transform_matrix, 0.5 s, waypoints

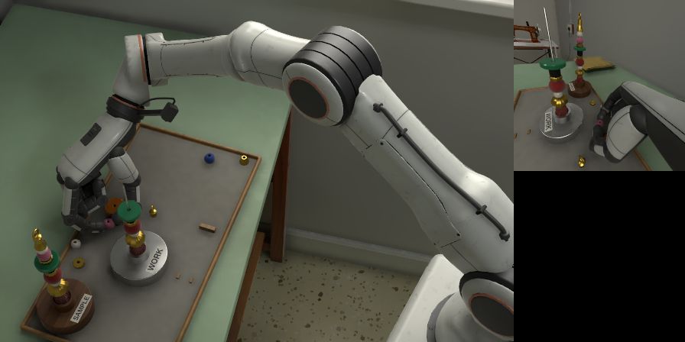R 682 103 11, -36 32 -88, 51 86 10, 3, tips 25 48 155, 26 83 157, 9 63 93, -14 59 83, -30 58 75. Base. Camera 102 588 1144, 30 -51 -80, -86 -52 0
matrix: -0.781 0.509 -0.362 0.682 0.410 0.855 0.317 0.103 0.470 0.099 -0.877 0.011; gripper: 0.003; thumb: 0.025 0.048 0.155; index: 0.026 0.083 0.157; middle: 0.009 0.063 0.093; ring: -0.014 0.059 0.083; little: -0.030 0.058 0.075
base: 0.000 0.000 0.000

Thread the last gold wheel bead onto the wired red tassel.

matrix: -0.781 0.509 -0.362 0.682 0.411 0.855 0.315 0.103 0.470 0.098 -0.877 0.006; gripper: 0.000; thumb: 0.025 0.051 0.153; index: 0.027 0.079 0.156; middle: 0.009 0.062 0.093; ring: -0.015 0.060 0.083
